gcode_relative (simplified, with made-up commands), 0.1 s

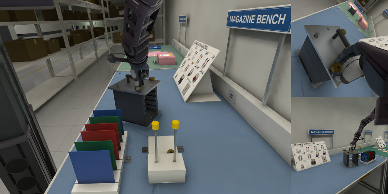R 331 -146 183, 0 0 -100, 52 86 0, 19, tips 12 23 104, 20 55 105, 6 56 105, -8 36 47, -18 35 43. Base. Camera 78 -677 415, 43 80 -43, 87 -49 -6

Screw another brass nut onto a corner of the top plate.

G91 G1 X1.0 Y0.4 Z-0.2 A0.1 B0.0 C-5.0 S4.3
M100 (thumb) 0.5 -2.2 1.7
